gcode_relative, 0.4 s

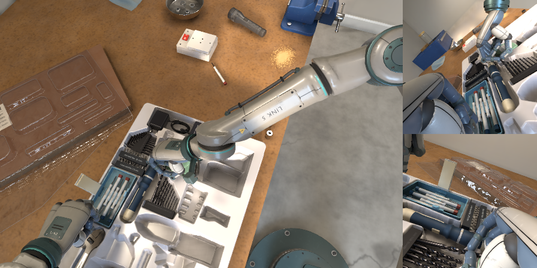R 650 44 66, 0 36 -93, 100 8 3, 0, tips 17 39 103, 20 54 103, 7 33 70, -8 29 63, -17 31 57. L 701 222 121, 7 -16 -99, -35 92 -17, 0, tips 22 -45 80, 18 -50 119, 6 -36 86, -9 -32 78, -20 -32 71. Camera 440 162 738, 25 -36 -90, -84 -54 -2

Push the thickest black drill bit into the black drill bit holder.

T1 G91 G1 X0.0 Y-0.8 Z0.1 A1.1 B0.3 C0.1 S0.0
T2 G91 G1 X0.1 Y-0.2 Z0.0
